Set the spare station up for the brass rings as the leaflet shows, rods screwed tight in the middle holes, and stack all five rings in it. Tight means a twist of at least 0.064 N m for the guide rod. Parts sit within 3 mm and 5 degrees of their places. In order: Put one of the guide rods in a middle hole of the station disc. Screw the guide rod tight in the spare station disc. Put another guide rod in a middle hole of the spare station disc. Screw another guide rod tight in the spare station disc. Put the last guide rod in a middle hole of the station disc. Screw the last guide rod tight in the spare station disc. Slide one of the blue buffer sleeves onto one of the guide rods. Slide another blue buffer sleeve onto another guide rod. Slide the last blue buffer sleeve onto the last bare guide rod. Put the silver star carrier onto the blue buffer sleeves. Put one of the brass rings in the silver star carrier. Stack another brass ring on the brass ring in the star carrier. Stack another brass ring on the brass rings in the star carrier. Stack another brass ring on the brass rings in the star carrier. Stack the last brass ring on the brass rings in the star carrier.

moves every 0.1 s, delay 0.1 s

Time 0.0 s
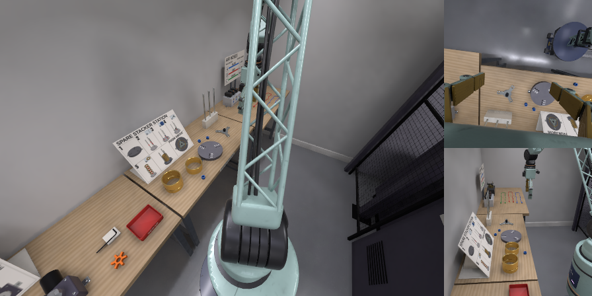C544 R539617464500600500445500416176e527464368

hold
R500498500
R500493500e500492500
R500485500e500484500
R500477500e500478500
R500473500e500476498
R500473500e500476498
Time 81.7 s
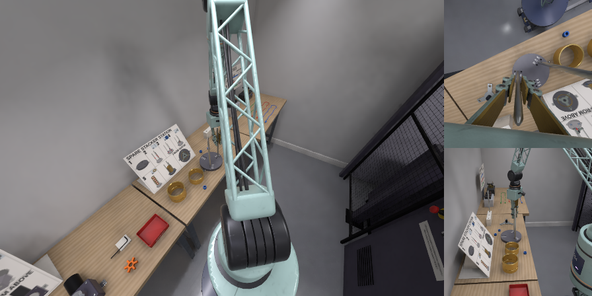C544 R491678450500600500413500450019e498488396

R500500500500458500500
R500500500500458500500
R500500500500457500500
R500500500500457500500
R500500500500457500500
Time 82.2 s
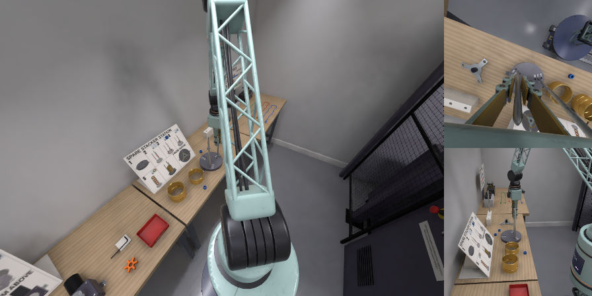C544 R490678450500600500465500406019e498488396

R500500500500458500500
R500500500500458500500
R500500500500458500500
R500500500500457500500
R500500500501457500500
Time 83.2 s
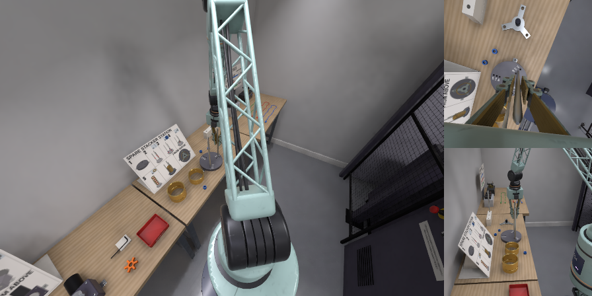C544 R490678450500600500595500469019e498488396

R500500500
hold
hold
R500500500500500500481
hold
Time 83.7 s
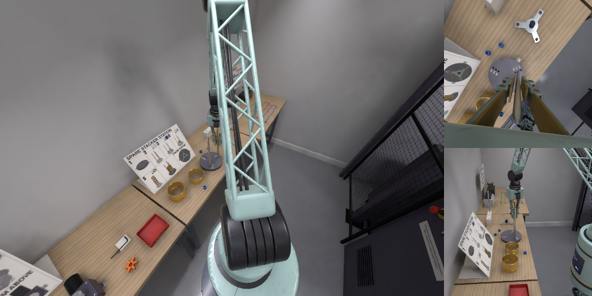C544 R491678450500600500600500490019e498488396

hold
hold
hold
hold
R500500500500504500500
R500500500500519500500
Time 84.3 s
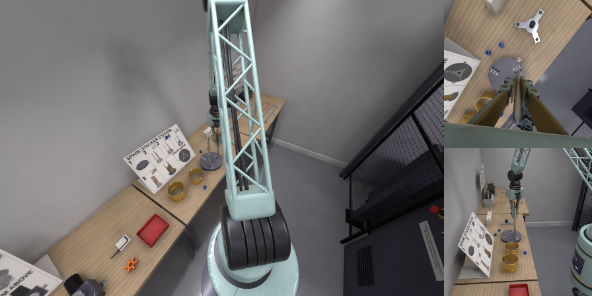C544 R490678450500600500599501490011e498488396

R500500500500534500500
R500500500500542500500
R500500500500543500500
R500500500500543500500
R500500500500542500500
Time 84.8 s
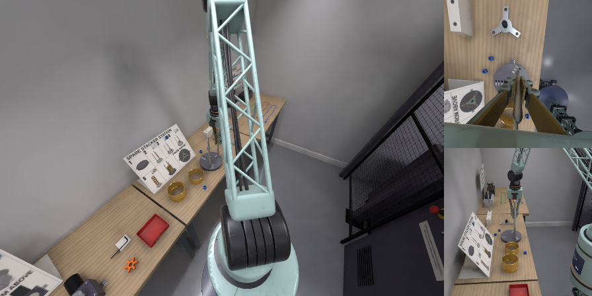C544 R490678450500600501579501439011e498488396

R501500500500542500500
R501500500500542500500
R501500500500543500500
R501500500500543500500
R501500500500543500500
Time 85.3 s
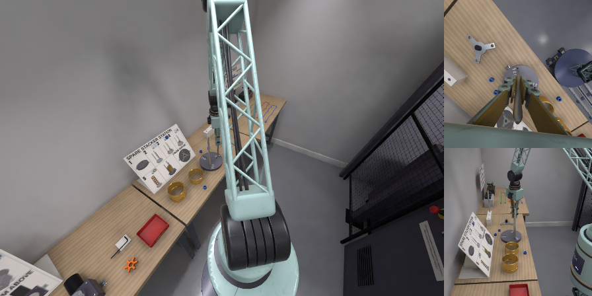C544 R490678450500600501515501401011e498488396

R501500499500542501500
R501500499500542500500
R501500499500542500500
R501500499500543500500
R501500499500543500500
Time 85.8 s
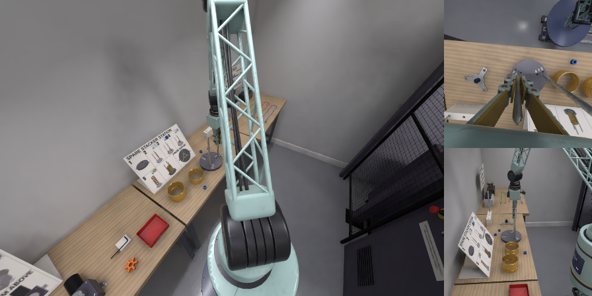C544 R490678450500600501436501423011e498488396

R501500499499543500500
R500500499499542500500
R501500499500542500500
R500500499500543500500
R501500499500543500500
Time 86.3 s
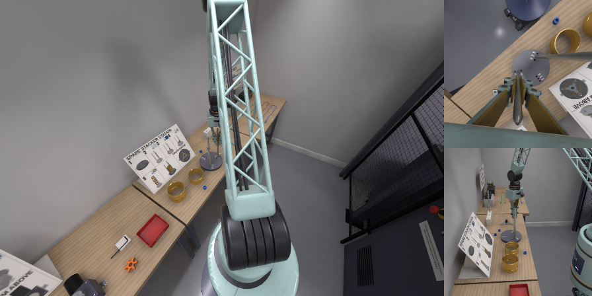C544 R490678450500600501401500489011e498488396

R500500499499543501500
R500500499500542501500
R500500499500542500500
R500500499500543500500
R500500499500543500500
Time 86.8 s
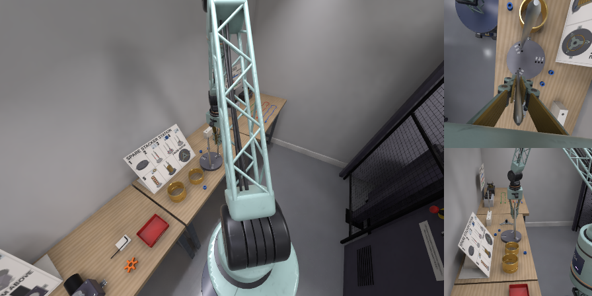C544 R490678450500600501421500562011e498488396

R500500499500542501500
R500500499500542501500
R500500499500543501500
R500500499500543500500
R500500500499542500500
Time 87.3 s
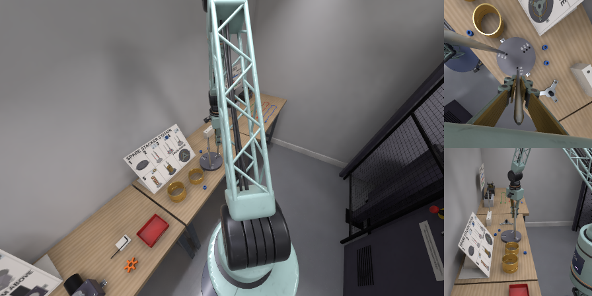C544 R491678450500600501487499599011e498488396

R500500500500542501500
R500500500500543501500
R500500499500543500500
R500500500500543500500
R500500500500542500500
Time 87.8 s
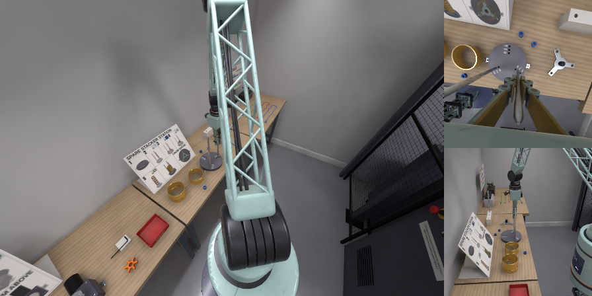C544 R491678450500600500553500585011e498488397

R500500500500542500500
R500500500500535500500
R500500500500519500500
hold
R500500500500500500500
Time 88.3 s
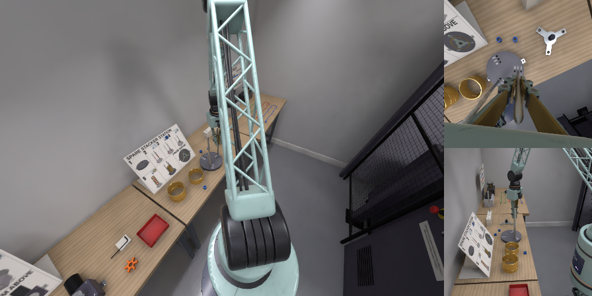C544 R490678450500600500593500538011e498489397

hold
R500500500500500500515
R500500500500500500508
hold
hold
hold
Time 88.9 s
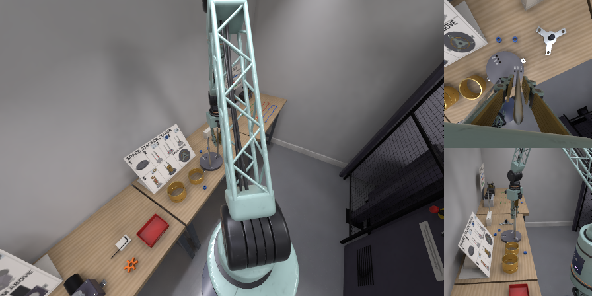C544 R490678450500600500593500538026e498489397

hold
R500500500500492500500
R500500500500476500500
R500500500500463500500
R500500500500458500500
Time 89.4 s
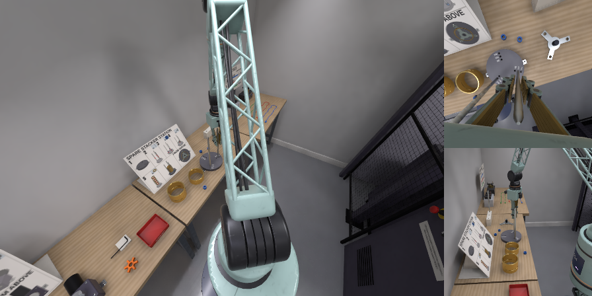C544 R490678450500600500586500551019e498489397

R500500500500457500500
R500500500500457500500
R500500500500457500500
R500500500500457500500
R500500500500458500500
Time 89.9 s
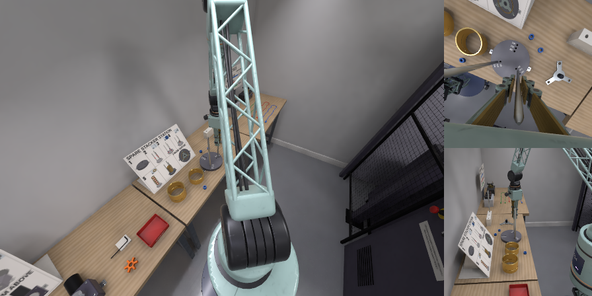C544 R490678450500600500519500598019e498488397

R500500500500458500500
R500500500500457500500
R500500500500457500500
R500500500500458500500
R500500500500458499500
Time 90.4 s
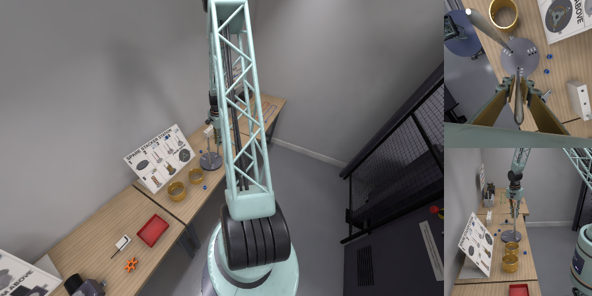C544 R490678450500600500446499584019e498488397

R500500500500457499500
R500500500500457500500
R500500500500458500500
R500500500500458500500
R500500500500458500500
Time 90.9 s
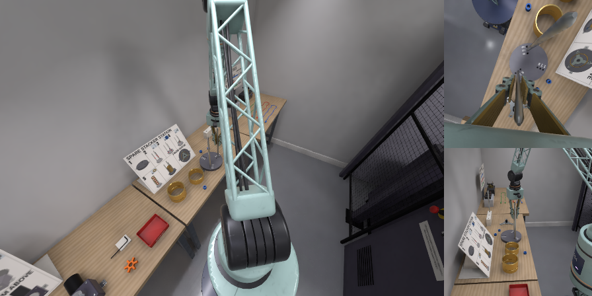C544 R490678450500600501403500523019e498488397

R500500500500457500500
R500500500500457500500
R500500500500458500500
R500500500500457500500
R500500500500457500500
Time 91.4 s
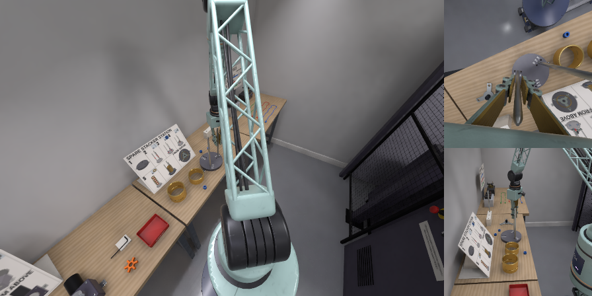C544 R491678450500600500414500449019e498488397

R500500500500457499500
R500500500500458499500
R500500500500458500500
R500500500500457500500
R501500500500457500500
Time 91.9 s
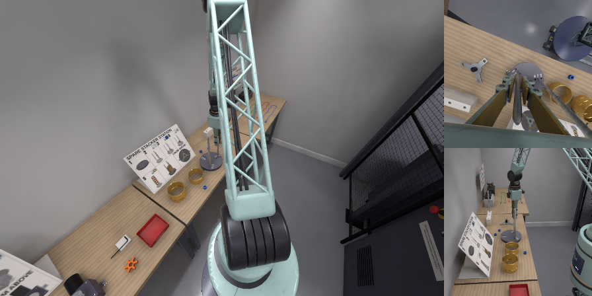C544 R490678450500600500466500406019e498489397

R500500500500458500500
R500500500500458500500
R500500500500457500500
R500500500500458500500
R500500500500458500500
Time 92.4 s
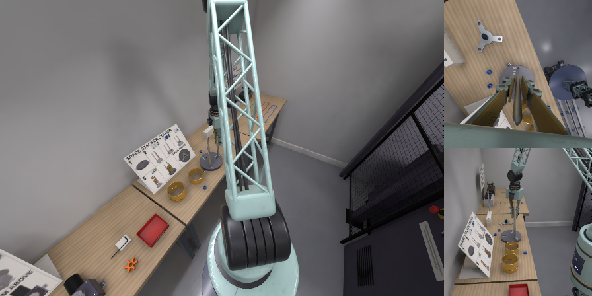C544 R491678450500600500549500413019e498489397

R500500500500458500500
R500500500500457500500
R500500500500457500500
R500500500500458500500
R500500500500470500500
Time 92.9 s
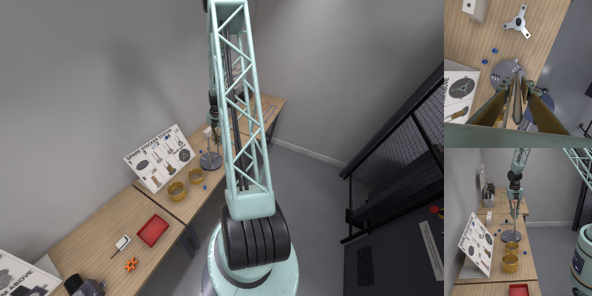C544 R491678450500600500596500471019e498489397

R500500500500486500500
hold
hold
R500500500500501500481
hold
hold
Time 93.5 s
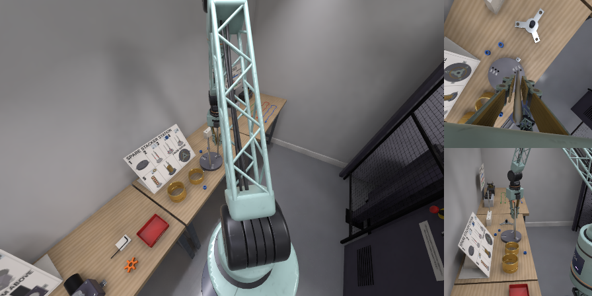C544 R491678450500600500600500490019e498489397

hold
hold
R500500500500512500500
R500500500500529500500
R500500500500540500500
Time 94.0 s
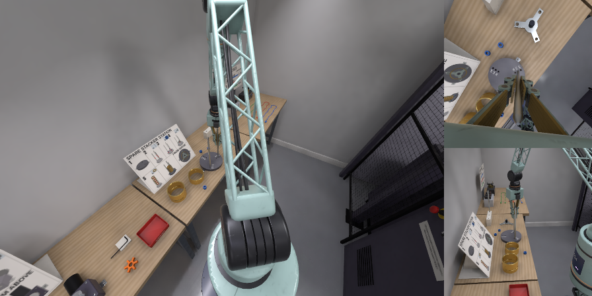C544 R490678450500600500599500485011e498489397

R500500500500543500500
R500500500500543500500
R500500500500542500500
R500500500500542500500
R500500500500543500500
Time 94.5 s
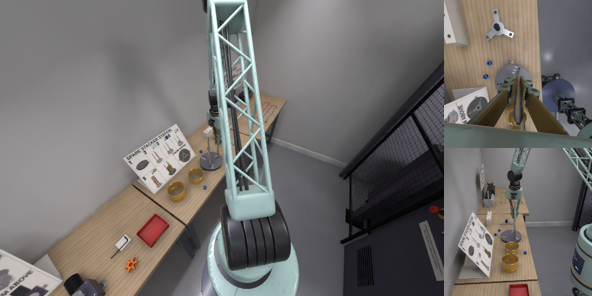C544 R490678450500600500562500422011e498489397

R500500500500543500500
R501500500500542500500
R501500500500542500500
R500500500500543500500
R500500499500543500500
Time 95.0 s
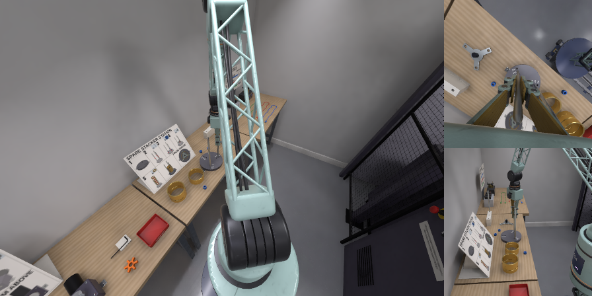C544 R490678450500600500490500400011e498489397

R500500499500543500500
R501500500500542500500
R501500500500542500500
R500500499500542500500
R500500499500543500500
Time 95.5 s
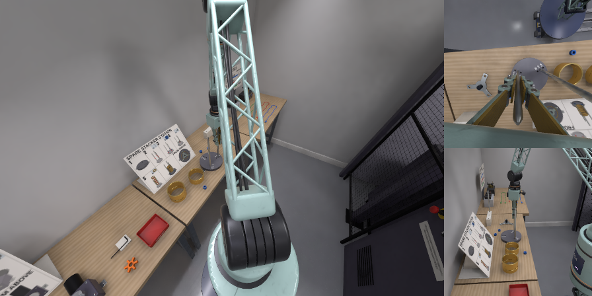C544 R490678450500600500424500435011e498489397

R500500499500543500500
R501500500500543500500
R500500499500543500500
R500500499500542500500
R500500499500542500500
